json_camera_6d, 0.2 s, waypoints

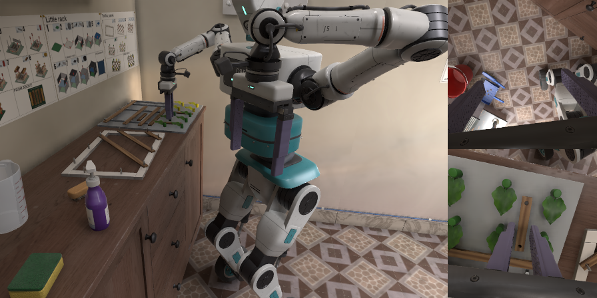R -252 -157 1457, -3 91 42, -9 42 -91, 25. L 66 15 668, -4 91 42, -56 -37 74, 128. Base. Camera 529, 4 -91 -42
{"right": {"position": [-0.252, -0.157, 1.457], "rotation": [0.996, 0.066, -0.068, -0.089, 0.416, -0.905], "gripper": 0.025}, "left": {"position": [0.066, 0.015, 0.668], "rotation": [-0.827, 0.207, -0.523, -0.561, -0.367, 0.742], "gripper": 0.128}, "base": [0.000, 0.000, 0.000]}

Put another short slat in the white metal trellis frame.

{"right": {"position": [-0.253, -0.142, 1.464], "rotation": [0.995, 0.068, -0.067, -0.090, 0.415, -0.905], "gripper": 0.025}, "left": {"position": [0.066, 0.015, 0.668], "rotation": [-0.827, 0.208, -0.523, -0.561, -0.367, 0.742], "gripper": 0.128}, "base": [0.000, 0.000, 0.000]}
